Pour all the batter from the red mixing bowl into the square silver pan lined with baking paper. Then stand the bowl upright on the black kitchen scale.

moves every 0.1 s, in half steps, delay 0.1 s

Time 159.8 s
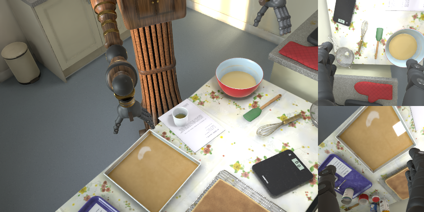C548 R443741439500600500597500523126t500425645i523574647m500574647r477574647e425712517 L593698527495595469441522577126t500576645i523426647m500426647r477426647e605630629

hold
R500502500 L500502500
R500508500e500510500 L500510500e500510500
R500520500e500522500 L498520501e500522500
R500530500e500532500 L498528501e500532500
R500536500e500538500 L500536500e500538500
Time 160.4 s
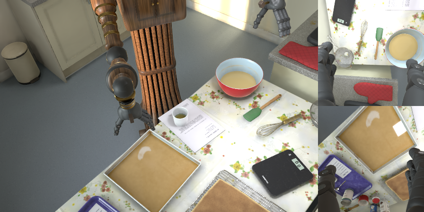C548 R443745438500600500597500523126t500425645i523574647m500574647r477574647e425716517 L593702527495595469441522578126t500576645i523426647m500426647r477426647e605634629

R501544502e501544502 L500546500e502546499
R501552502e499548503 L500554500e504552500
R500550500e499546503 L501550502e504550500
R498544501e498542501 L501542502e501544502
R498536501e500540500 L498536501e500538500
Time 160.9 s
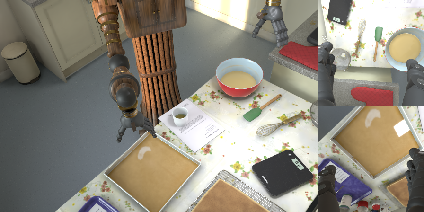C548 R443758438500600500597500523126t500425645i523574647m500574647r477574647e425728518 L593716527495595469441522578126t500576645i523426647m500426647r477426647e606647629

R498538501e500540500 L498538501e500538500
R500536500e500538500 L500536500e500538500
R500540500e500540500 L500538500e500540500
R500538500e500540500 L500538500e500540500
R501540502e500542500 L501540502e500542500
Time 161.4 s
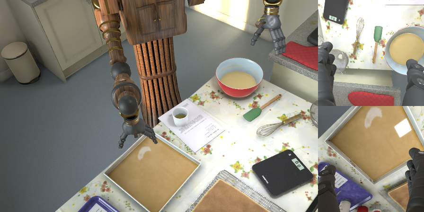C548 R443769438500600500597500523126t500425645i523574647m500574647r477574647e425739518 L593726527495595469441522578126t500576645i523426647m500426647r477426647e606658629

R500540500e500542500 L501542502e500542500
R500542500e500544500 L498544501e500544500
R500542500e500544500 L498542501e500542500
R500542500e500544500 L500540500e500542500
R498542501e500544500 L500542500e500542500
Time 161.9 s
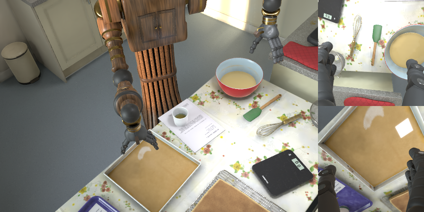C548 R443781438500600500597500523126t500425645i523574647m500574647r477574647e425751517 L593738527495595469441522578126t500576645i523426647m500426647r477426647e605669629

R499542503e500544500 L500542500e500544500
R501542502e500542500 L498542501e500542500
R500538500e500540500 L500538500e500540500
R500538500e500540500 L501538502e500540500
R500538500e500540500 L501538502e500540500
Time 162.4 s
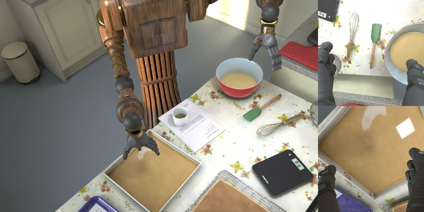C548 R443792438500600500597500523126t500425645i523574647m500574647r477574647e425762518 L593750527495595469441522578126t500576645i523426647m500426647r477426647e605681629

R500534500e500538500 L498534501e498536501
R500524500e501534497 L498526501e496528500
R498514501e501522497 L500516500e496518500
R498506501
hold
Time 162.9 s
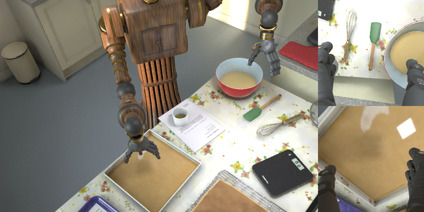C548 R443798438500600500597500523126t500425645i523574647m500574647r477574647e425769517 L593756527495595469441522578126t500576645i523426647m500426647r477426647e605687629

hold
hold
Lt500499500i500501500m500501500r500501500
R488502495498500501500 L504500502500506500500t500491500i500509500m500509500r500509500
R473504490496502500500 L509500504499514498500t500488500i500512500m500512500r500512500
R457504485495502499500 L516500504501522497500t500489500i500511500m500511500r500511500
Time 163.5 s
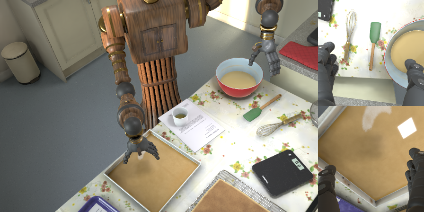C548 R440799437500600498598501522126t500425645i523574647m500574647r477574647e423770517 L594756527494595469445523580116t500568645i523434647m500434647r477434647e606690630

R448504482493502500500 L522502506501528497500t500491500i500511500m500511500r500511500
R441506478492502502500 L526502506500536496500t500493500i500511500m500511500r500511500
R440506479492502502500 L530504508498544497500t500494500i500511500m500511500r500511500
R439504482492502502500 L532508512498548497500t500494500i500511500m500511500r500511500
R439502482492502502500 L529510514497548499500t500493499i500511500m500511500r500511500
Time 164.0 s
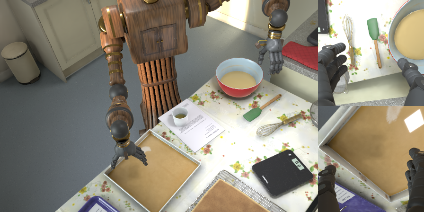C548 R427800432499600492598503520126t500425645i523574647m500574647r477574647e415770516 L600757529487595471473524593091t500558646i523449647m500449647r477449647e608696631

R439500482491500501500 L527510515496550500500t500492499i500511500m500511500r500511500
R437500483489500502500 L524512514493550500500t500491500i500504500m500504500r500504500
R436498486490502503500 L522514515491550501500t500490500i500505500m500505500r500505500
R439496487492502502500 L521516516490550503500t500490500i500504500m500504500r500504500
R439496487490502503500 L518516515490550503500t500490500
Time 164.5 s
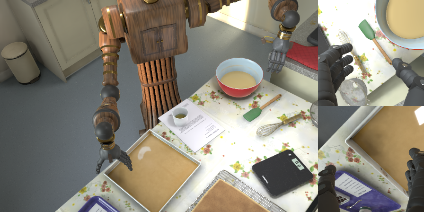C548 R408799427497599483598506519126t500425645i523574647m500574647r477574647e402771517 L607760533471593475522532592067t500546645i523461647m500461647r477461647e611713632

R437496488491502505500 L515516514488548503500t500495499i500504499m500504499r500504499
R436494489491500505500 L511516515486548504500t500498500i500501500m500501500r500501500
R437492490490500503500 L511518515483548507500t500495500i500503500m500503500r500503500
R439490491490500503500 L512520516483546507500t500498500i500499500m500499500r500499500e501528497
R438488492491500505500 L507520517481546507500e501524495
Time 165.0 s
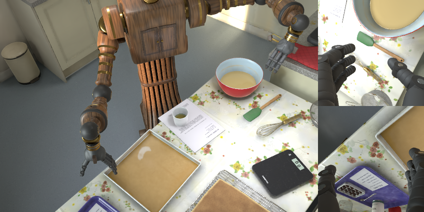C548 R392798424494597476598511517126t500425645i523574647m500574647r477574647e394772518 L610765536458588478554544571057t500539645i523464647m500464647r477464647e612722631

R436488493491502505500 L505518516479546508500e501530497
R439488494491502505500 L502518515477544509500
R441484494491500505500 L501520513475542509500
R445486497491500505500 L501522513475542509500
R457488497493500504500 L501518513473542509500
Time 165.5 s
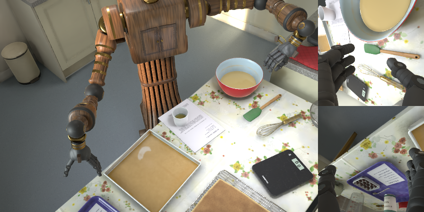C548 R374794421489594467597517516126t500425645i523574647m500574647r477574647e382770520 L611770541441578481573562529058t500538645i523463647m500463647r477463647e611733630

R471492498 L498520513471542510500
R484494500498500501500 L496520514471540510500
L495520512469538511500
L495518512469534511500
L494516510471530510500
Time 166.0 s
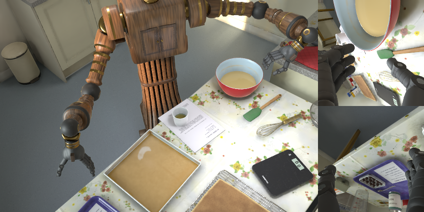C548 R370793421488593466597518515126t500425645i523574647m500574647r477574647e379770521 L610775544427567484569571483058t500538645i523463647m500463647r477463647e610743627

L495512507475526509500
L495510507479520508500
L496508505484514505500
L498504504490510503500
hold
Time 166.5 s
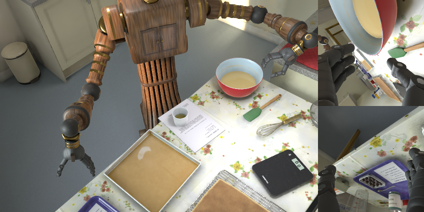C548 R370793421488593466597518515126t500425645i523574647m500574647r477574647e379770521 L609778545421560486559569459058t500538645i523463647m500463647r477463647e609748626

hold
L500500500
hold
L498500501t500496500i500504500m500504500r500504500
L496508505500502500500t500494499i500503500m500503500r500503500
L492520507501504502500t500497500i500503500m500503500r500503500
L488534507504506502500t500493499i500504500m500504500r500504500
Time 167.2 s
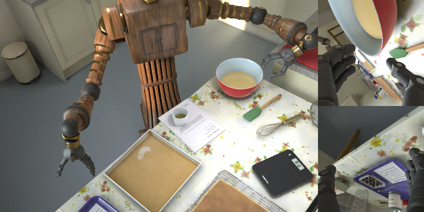C548 R370793421488593466597518515126t500425645i523574647m500574647r477574647e379770521 L608780546421559487559569458052t500535645i523465647m500465647r477465647e608750626

L483546507505506504500t500486497i500508499m500508499r500508499
L483554507504504502500t500501500i500501500m500501500r500501500
L483558507503504501500
L483554507
L485550506
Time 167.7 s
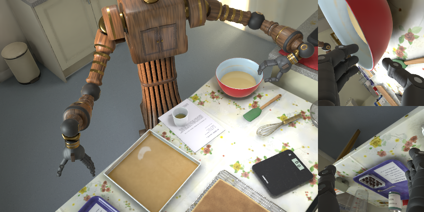C548 R370793421488593466597518515126t500425645i523574647m500574647r477574647e379770521 L604793548419558493555572458046t500532644i523468646m500468646r477468646e605758625

L490544506i500499500m500499500r500499500
L490538503
L492528502
L493522504
L497512502
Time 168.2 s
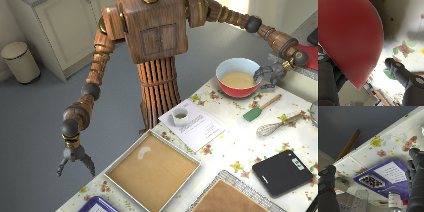C548 R370793421488593466597518515126t500425645i523574647m500574647r477574647e379770521 L601804549419558493555572458049t500534645i523467646m500467646r477467646e603763626

hold
hold
Li500503500
Lt500496500i500501500m500504500r500504500
Li500500501m500505500r500505500
Lt500495500m500505500r500505500
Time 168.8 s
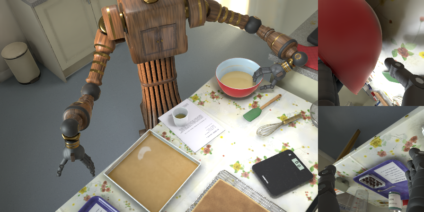C548 R370793421488593466597518515126t500425645i523574647m500574647r477574647e379770521 L601804549419558493555572458045t500532645i523464646m500470647r477470647e603763625

Lt500495500i500501500m500505500r500505500
Lt500495500i500501500m500505500r500505500
Lt500495500i500501500m500505500r500505500
Lt500496500m500505500r500505500
Lt500496500i500501500m500505500r500505500
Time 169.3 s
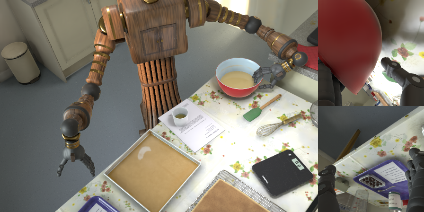C548 R370793421488593466597518515126t500425645i523574647m500574647r477574647e379770521 L601804549419558493555572458031t500526645i523462647m500477646r477477646e603763625

Lt500496500i500501500m500505500r500505500
Lt500496500i500501500m500505500r500505500
Lt500496500i500501500m500499500r500505500
Lt500496500i500501500r500505500
Lt500496500r500505500
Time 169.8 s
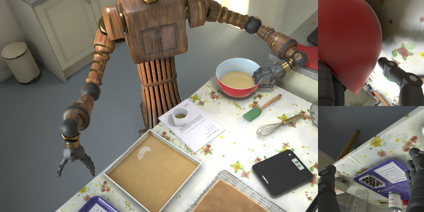C548 R370793421488593466597518515126t500425645i523574647m500574647r477574647e379770521 L601804549419558493555572458023t500521645i523461647m500479647r477484647e603763625

Lt500496500i500501500r500505500
Lt500496500i500501500r500505500
Lt500496500i500501500r500505500
Lt500496500i500501500r500502500
Lt500496500r500500499
Lt500497499i500503500m500502500r500504499
Lt500488494i500509499m500508497r500510496
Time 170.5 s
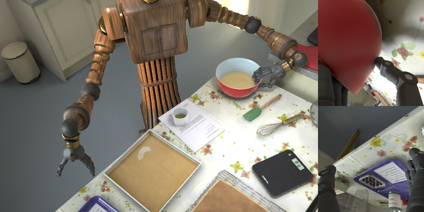C548 R370793421488593466597518515126t500425645i523574647m500574647r477574647e379770521 L601804549419558493555572458018t500515645i523460646m500479647r477489647e603763625

Lt500479489i500514498m500513496r500515494
Lt500476487i500515498m500513496r500516493
Lt500476487m500508498r500517493
Li500507500m500504499r500517492
Li500505500m500503500r500517492
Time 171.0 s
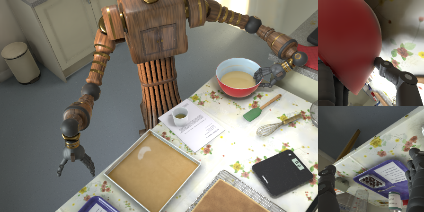C548 R370793421488593466597518515126t500425645i523574647m500574647r477574647e379770521 L601804549419559493556572458008t500513644i523469645m500487644r477491647e603763626

Lt500476487
hold
L500498500
L499488498
L496476498
L494458494
L491446489
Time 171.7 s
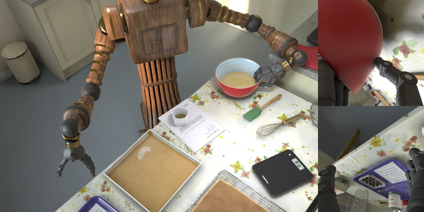C548 R371793421488593466597518515126t500425645i523574647m500574647r477574647e379770521 L600802548420559493556571458009t500513644i523470645m500487644r477490647e603761626

L484438484500498504500i500502501m500503500r500519491
L480432477501496506500
L473428469501494506500
L464428461501492506500
L452430454501492506500
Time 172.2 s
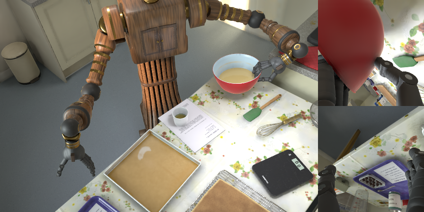C548 R371793421488593466597518515126t500425645i523574647m500574647r477574647e379770521 L594784540421560489559570459010t500514644i523470646m500486645r477490647e607754626

L441432446501490509500
L436436440501488509500
L431444436501488506500
L426452436501488506500
L424458435500488507500
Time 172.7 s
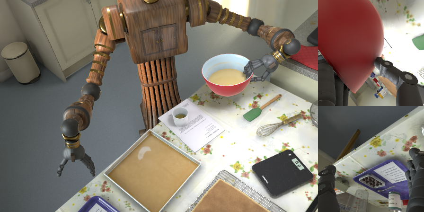C548 R371793421488593466597518515126t500425645i523574647m500574647r477574647e379770521 L576769523422560481562570465010t500514644i523470646m500486645r477490647e602763613

L419466436500488507500
L416472435501488506500
L415478436501490506500t500475486r500520490
L415484436500490507500
L413492437500492507500
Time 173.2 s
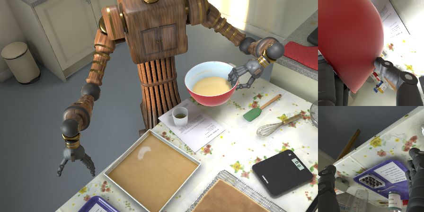C548 R371793421488593466597518515126t500425645i523574647m500574647r477574647e379770521 L554763505424560473565570471010t500514644i523470646m500486645r477490647e587778590

L413498437500494507500
L411502438500494507500
L412508440
L412514442502498508500
L413516444504498507500
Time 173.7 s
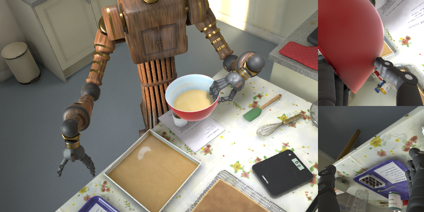C548 R370793421488593466597518515126t500425645i523574647m500574647r477574647e379770521 L530766487425559471566571474010t500514644i523470646m500486645r477490647e561787569

L412522447507500508500m500502500
L413526449507500508500
L412530451508502509500
L413536453510502510500
L412540456512502509500
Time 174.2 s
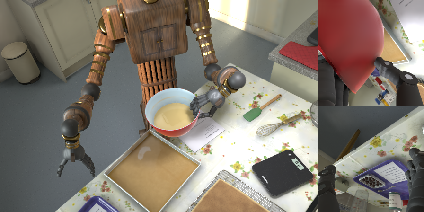C548 R370793421488593466597518515126t500425645i523574647m500574647r477574647e379770521 L508774474423559475564574478010t500514644i523470646m500486645r477491647e539787559

L414540459515504510500
L416542466518504511500
L421542471520502511500
L432536479523502512500
L447524489526502513500
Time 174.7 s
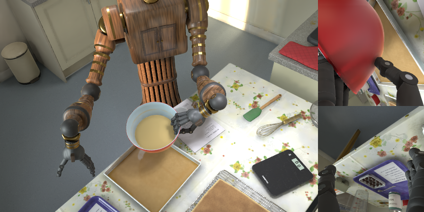C548 R370793421488593466597518515126t500425645i523574647m500574647r477574647e379770521 L483788463420559489560579491011t500514644i523470646m500486645r477492646e519780550

L466512497523500512500
L480502502518500511500
L493494504512500509500
L497492506508500509500t500474486r500516492
L500492504505500509500
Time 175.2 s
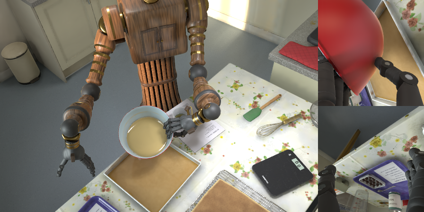C548 R370793421488593466597518515126t500425645i523574647m500574647r477574647e379770521 L477790463418557498557582503011t500514644i523470646m500486645r477493646e517777547

hold
hold
L501494502501500509500
hold
hold
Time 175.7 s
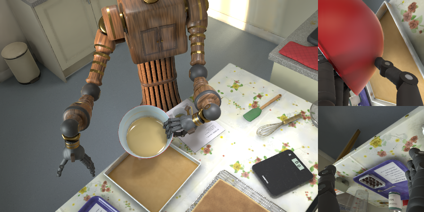C548 R370793421488593466597518515126t500425645i523574647m500574647r477574647e379770521 L477790463417556499556583504011t500514644i523469646m500486645r477493646e518776547

L502494503498500508500
hold
hold
hold
hold
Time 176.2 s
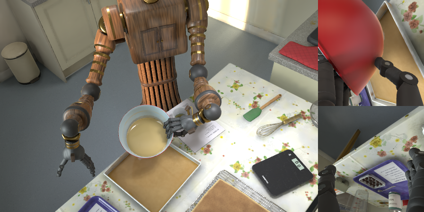C548 R370793421488593466597518515126t500425645i523574647m500574647r477574647e379770521 L477790463417556499556583503011t500514644i523469646m500486645r477493646e518777547

hold
hold
hold
hold
hold
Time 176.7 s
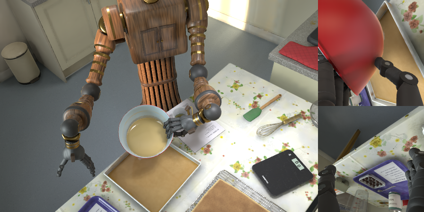C548 R370793421488593466597518515126t500425645i523574647m500574647r477574647e379770521 L477790463417556499556583503011t500514644i523469646m500486645r477493646e518777547

L498494504505500509500
L497492506509498511500
L498490508511498512500
L496488509516500512500
L496486509517500513500
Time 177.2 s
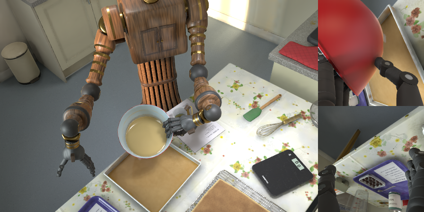C548 R370793421488593466597518515126t500425645i523574647m500574647r477574647e379770521 L476789464415553503553584512011t500514644i523469646m500486645r477494646e518775546

L496486509517500513500t500474485i500505499r500514493
L496488509517500513500
L495486507517500513500
L495488507518498515500
L495486507518498515500
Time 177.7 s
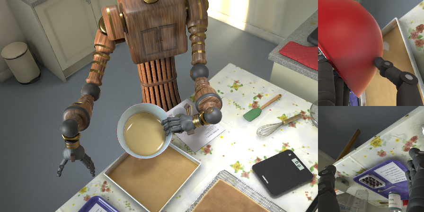C548 R370793421488593466597518515126t500425645i523574647m500574647r477574647e379770521 L475787466412546511547584526010t500514644i523469645m500486645r477495645e519773545

L495486507517500513500
L497484506515500514500t500474485i500506499r500510495
L496486505514498513500
L498488504514498513500i500508499m500507497r500504498
L499488505511498512500t500476487i500510499m500507497
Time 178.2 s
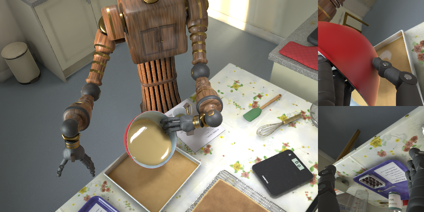C548 R370793421488593466597518515126t500425645i523574647m500574647r477574647e379770521 L473784467409537516541582541002t500508641i523464646m500489645r477502642e521771543

L497486506509500511500t500481491i500515498r500504499
L496486505507500512500
L498488504504500511500
L498490504503500510500t500480489i500515497m500506497r500506497
L498490504505500509500
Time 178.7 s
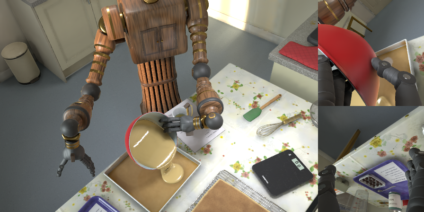C548 R370793421488593466597518515126t500425645i523574647m500574647r477574647e379770521 L473782468406529520535579550001t500509642i523465647m500490644r477502643e521770542

L498490504505498509500
L499490503502498508500
L500490504502500508500
L499490503505500509500
L499492503505498509500
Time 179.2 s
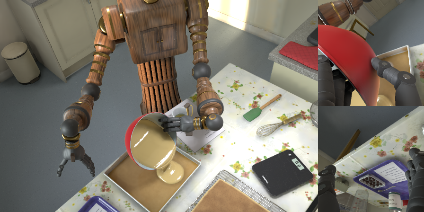C548 R370793421488593466597518515126t500425645i523574647m500574647r477574647e379770521 L472781468405524521532576557001t500509642i523465647m500490644r477502643e522769542

L499490503502498508500
L499492503502500508500
L498492504502500508500
L499492503502500508500
L499492503501500506500
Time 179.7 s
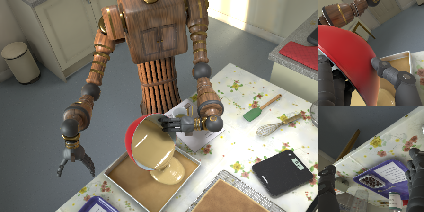C548 R370793421488593466597518515126t500425645i523574647m500574647r477574647e379770521 L471779468404518522528573562001t500508642i523465647m500490644r477502643e522769542

L499492503501498506500
L499492503502498508500
L499492503502500508500
L499494503501500506500
L499494503501500506500
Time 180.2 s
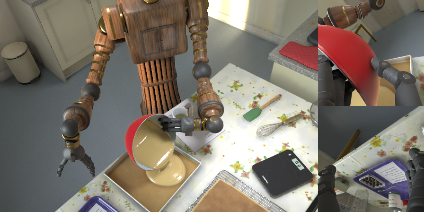C548 R370793421488593466597518515126t500425645i523574647m500574647r477574647e379770521 L471778469403515522526570566001t500508642i523465647m500490644r477502643e522769542

L499494503501500506500
L499492503501498506500
L499494503501498506500
L499494503501500506500
L499494503500500504500
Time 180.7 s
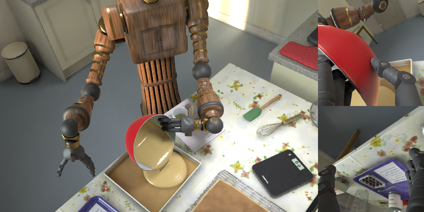C548 R370793421488593466597518515126t500425645i523574647m500574647r477574647e379770521 L471778469403510522523568570001t500508642i523465647m500490644r477502643e522769542

L501494502500500504500
L499494503501500506500
L499494503501500506500
L499494503
L501494502499498505500
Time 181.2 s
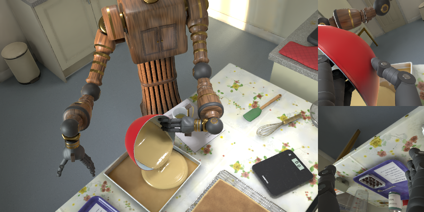C548 R370793421488593466597518515126t500425645i523574647m500574647r477574647e379770521 L471777469403508522521566572001t500508642i523465647m500490644r477502643e522769542

hold
hold
hold
hold
hold
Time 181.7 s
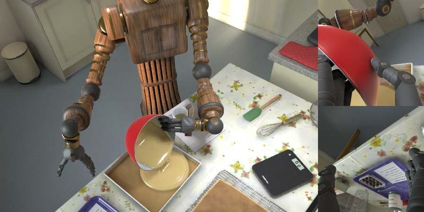C548 R370793421488593466597518515126t500425645i523574647m500574647r477574647e379770521 L471777469402507521520565573001t500508642i523465647m500490644r477502643e522770542

hold
hold
L499496503499500503500
L499496503500500504500
L499494503500500504500
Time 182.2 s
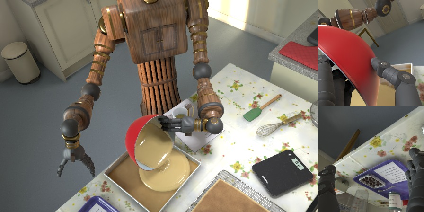C548 R370793421488593466597518515126t500425645i523574647m500574647r477574647e379770521 L471777469402506521520565574001t500508642i523465647m500490644r477501643e522770542

L498494501501500506500
L499494503501500506500
L499494503501500506500
L499494503500500504500
L499496503502498503500
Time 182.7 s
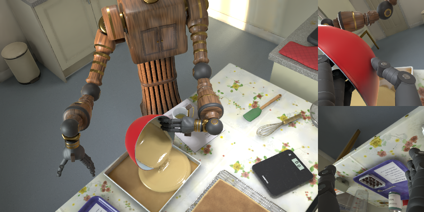C548 R370793421488593466597518515126t500425645i523574647m500574647r477574647e379770521 L471776469402503521518562576001t500508642i523465647m500490644r477501643e522769542

L499496503503498505500
L501496502501500506500
L500492500501500506500
hold
L499494503500500504500
